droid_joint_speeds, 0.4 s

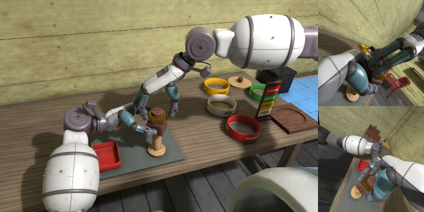R joints 127 7 -94 91 102 -51 -12, 623 308 189, 1 -1 -100, -5 100 -1, 64, tips 21 16 154, 30 101 155, 6 101 154. L joints 40 36 14 99 108 -83 18, 626 317 138, -31 -91 -26, -95 32 1, 52, tips 21 -22 153, 29 -94 154, 5 -94 154. Torso joints 373. Base. Camera 50 324 622, 82 -3 -58, -2 -100 1

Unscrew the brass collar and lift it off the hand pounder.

[0.19, -0.02, -0.16, 0.30, -0.97, -0.07, 1.92, 0.47, 0.000, 0.000, 0.000, 0.000, 0.000, 0.000, 0.000, -0.001, 0.003, 0.01, 0.00, 0.00, 0.00, 0.00, 0.00, 0.01, 0.69, 0.000, 0.000, 0.000, 0.000, 0.000, 0.000, 0.000, 0.000, 0.000, -0.004, 0.000, 0.000, 0.000]
